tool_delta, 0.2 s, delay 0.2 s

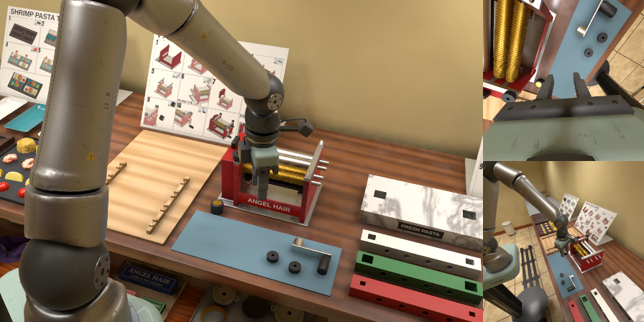R 49 630 777, 0 100 0, 18 0 -98, 39. Base. Camera 777, 1 59 81, 100 -2 0

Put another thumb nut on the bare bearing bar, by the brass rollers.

R515561573500500410500 B500500500
